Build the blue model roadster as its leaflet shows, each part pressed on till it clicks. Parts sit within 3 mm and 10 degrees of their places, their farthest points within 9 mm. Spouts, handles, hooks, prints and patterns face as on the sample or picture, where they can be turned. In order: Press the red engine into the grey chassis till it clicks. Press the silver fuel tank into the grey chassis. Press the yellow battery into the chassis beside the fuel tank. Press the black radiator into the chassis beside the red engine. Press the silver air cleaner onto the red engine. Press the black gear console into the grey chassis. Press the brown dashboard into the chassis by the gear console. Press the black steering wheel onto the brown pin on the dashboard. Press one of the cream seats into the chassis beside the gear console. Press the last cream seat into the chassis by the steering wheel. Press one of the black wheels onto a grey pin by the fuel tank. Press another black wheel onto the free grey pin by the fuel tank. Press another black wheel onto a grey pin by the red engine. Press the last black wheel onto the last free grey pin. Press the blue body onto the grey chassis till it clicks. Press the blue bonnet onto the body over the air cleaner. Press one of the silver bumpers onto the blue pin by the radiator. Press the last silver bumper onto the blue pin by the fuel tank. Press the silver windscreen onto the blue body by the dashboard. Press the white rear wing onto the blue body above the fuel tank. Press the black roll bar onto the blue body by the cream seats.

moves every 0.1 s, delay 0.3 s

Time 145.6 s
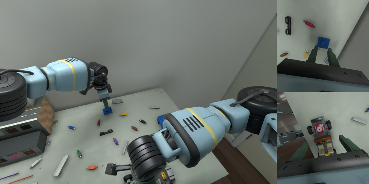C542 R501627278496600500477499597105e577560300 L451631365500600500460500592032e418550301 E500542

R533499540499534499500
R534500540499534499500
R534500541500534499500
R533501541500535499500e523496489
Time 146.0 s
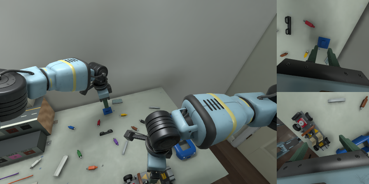C542 R514624293498600499522501598105e592557296 L451632365500600500460500592032e418550301 E500542

R533503541500534499500
R533504541500534499500 L500500500500499500500
R532505538500532500500
R528506534501529500500
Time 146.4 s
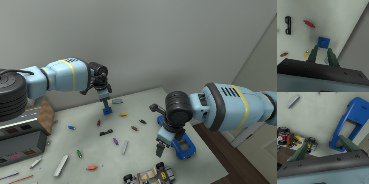C542 R529624311499600499568501573105e603556291 L451631365500600500460500592032e418550301 E500542

R520505525501521499500
R511503514500511499500
R504501506500504500500
hold
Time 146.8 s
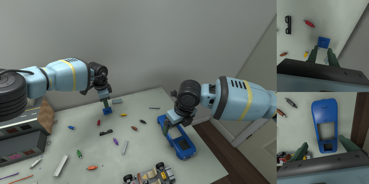C542 R540627325500600500591500541105e607558288 L451631365500600500459500591032e418550301 E500542

hold
hold
hold
R500506500 L499507500
R500513500e498502501 L499514500
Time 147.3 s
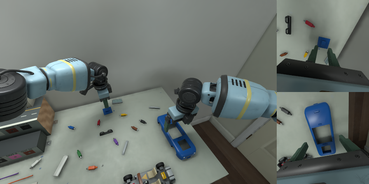C542 R542627327500600500594500535105e607558288 L451631365500600500459500591032e418550301 E500542

R500520500 L499521501
R500524501 L498524501
R500527500 L498522500
R500524500 L499516500
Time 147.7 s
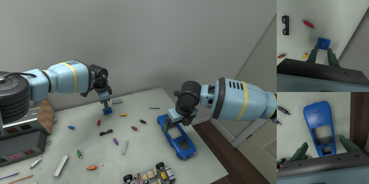C542 R542631327500600500594500535105e607559288 L451635365500600500459500591032e418552301 E500542

R500517500 L500508500
R500511500
R500506500 L500500501
hold
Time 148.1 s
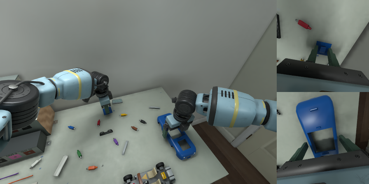C542 R542642327500600500594500535105e605564288 L450644365500600500459500591032e421558300 E500542

hold
R500499500500500500460 L500500500500500500468
R500499500500500500460
R500500500500500500460
R500500500500500500460
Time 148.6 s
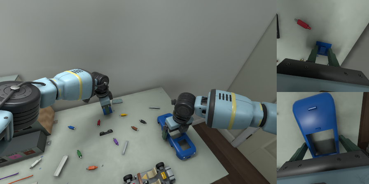C542 R542644327500600500594500535105e604566288 L450644365500600500459500591032e421559301 E500542

R500500500500500500490
R500500500500500500490
R500500500500500500490
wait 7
R500495500 L500495499
R500489500 L501489498
R498479499500502500500 L503478493500498500500
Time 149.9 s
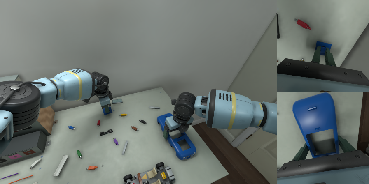C542 R542644327500600500594500535091e604566288 L450644365500600500459500591016e421559301 E500542

R495471497500505500500 L506470486499496500500
R489468494500511500500e498484504 L510465476500494500500e479465497
R481471490500518500500e493486507 L516468466500492500500
R472479486500526500500e487494509 L519478459500490500500
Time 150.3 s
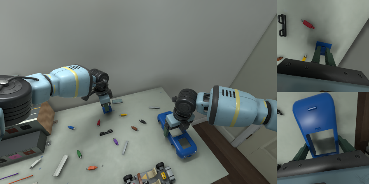C542 R541636327500600500595500532091e605562288 L452635362500600500456500590016e416551300 E500542

R467487484500531500500e481500511 L520490457499489500500
R464492483500534500500e477503512 L518499462499490500500
R463493483500535501500e475503511 L513503472499493500500
R463494482500535501500e474504511 L507503485500496500500
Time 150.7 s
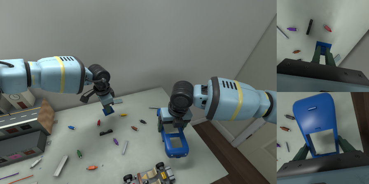C542 R530626321500600500600500495091e600559292 L460625345500600501444499583016e409538298 E500542

R463493482500534501500e472504511
R467494483500531501500e473504509 L500501499
R472493487500527501500
R481496491500519500500
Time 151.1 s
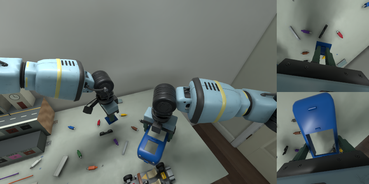C542 R513623313500600500584500445091e588560297 L464626337500600500438500579016e408536297 E500542

R488498494500512500500
R494499497
hold
hold
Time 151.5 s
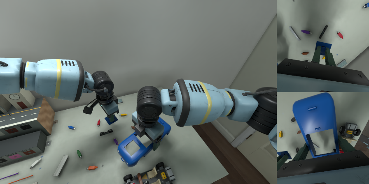C542 R505621309500600500564500423091e582561299 L464626337500600500438500579016e408536297 E500542

B499501499
R500500500500501500500 B496504493
B489511481
B482519467
B476526456
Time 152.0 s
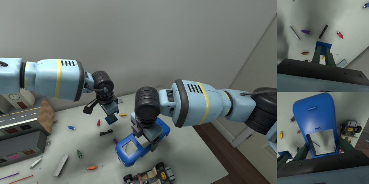C542 R504621309500600500562500422091e580562298 L464626337500600500438500579016e408536297 E500542

B471530448
B469533444
B469533443
B471531446
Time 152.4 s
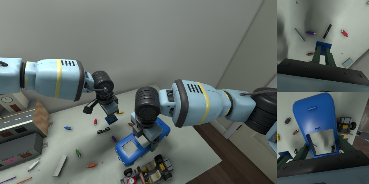C542 R504621309500600500562500421091e581562295 L464626337500600500438500579016e408536297 E500542

B475527453
B480522463
B486514475
B494506489
